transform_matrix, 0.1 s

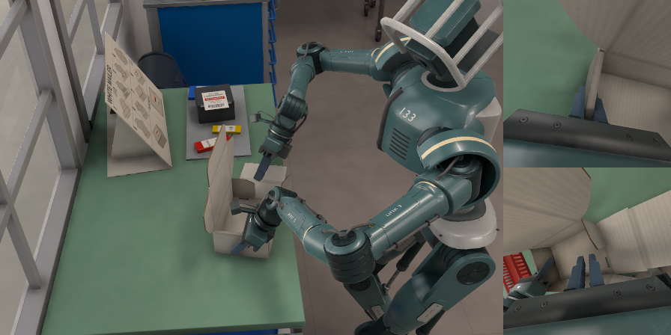R 455 -84 946, 45 28 -85, -30 -84 -44, 9. L 525 112 877, 55 -12 -83, -22 -98 0, 9. Base. Camera 500 1213 2044, -1 -77 -64, -100 5 -3
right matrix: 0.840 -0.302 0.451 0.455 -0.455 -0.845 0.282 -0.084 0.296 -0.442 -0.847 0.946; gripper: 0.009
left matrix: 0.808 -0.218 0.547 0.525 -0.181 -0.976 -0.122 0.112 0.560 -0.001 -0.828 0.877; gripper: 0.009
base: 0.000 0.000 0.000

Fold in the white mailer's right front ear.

right matrix: 0.824 -0.473 0.312 0.408 -0.567 -0.673 0.476 -0.103 -0.015 -0.568 -0.823 0.945; gripper: 0.000
left matrix: 0.803 -0.212 0.557 0.527 -0.173 -0.977 -0.122 0.112 0.570 0.001 -0.821 0.868; gripper: 0.007
